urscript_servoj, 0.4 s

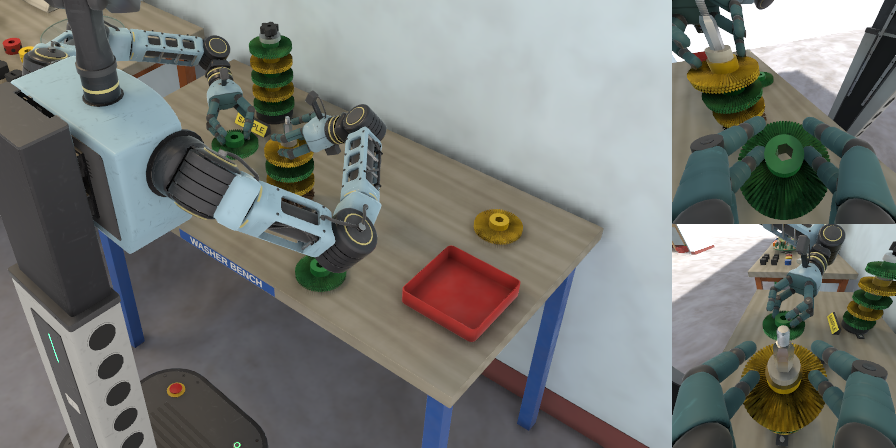R joints 45 34 -48 92 108 -69 25, 469 -3 202, -14 87 -47, 99 16 0, 56, tips 19 -36 131, 19 36 131, -19 35 131, -19 -36 131. L joints 69 49 -89 72 144 -85 -18, 441 158 148, -42 -78 -46, -88 48 0, 38, tips 18 27 131, 19 -27 131, -19 -28 131, -19 28 131. Torso joints 674. Base. Camera -528 -1114 1244, 54 53 -66, 69 -72 0
servoj([0.7775, 0.5955, -0.8390, 1.5983, 1.8795, -1.2019, 0.4432]) # right
rq_move(128) # right
set_thumb([0.019, -0.036, 0.131]) # right
set_index([0.019, 0.036, 0.131]) # right
set_middle([-0.019, 0.035, 0.131]) # right
set_ring([-0.019, -0.036, 0.131]) # right
servoj([1.2081, 0.8487, -1.5575, 1.2518, 2.5121, -1.4854, -0.3190]) # left
rq_move(169) # left
set_thumb([0.018, 0.027, 0.131]) # left
set_index([0.019, -0.027, 0.131]) # left
set_middle([-0.019, -0.028, 0.131]) # left
set_ring([-0.019, 0.028, 0.131]) # left
set_torso([0.674])
set_base([0.000, 0.000, 0.0000])

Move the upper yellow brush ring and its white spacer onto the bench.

servoj([0.7775, 0.5821, -0.8526, 1.6052, 1.8581, -1.1828, 0.4700]) # right
rq_move(169) # right
set_thumb([0.019, -0.026, 0.131]) # right
set_index([0.019, 0.026, 0.131]) # right
set_middle([-0.019, 0.027, 0.131]) # right
set_ring([-0.019, -0.027, 0.131]) # right
servoj([1.0812, 0.6713, -1.6086, 0.9178, 2.4877, -1.5426, -0.5656]) # left
rq_move(168) # left
set_thumb([0.018, 0.026, 0.131]) # left
set_middle([-0.019, -0.026, 0.131]) # left
set_ring([-0.019, 0.024, 0.130]) # left
set_base([0.000, 0.000, -0.0002])
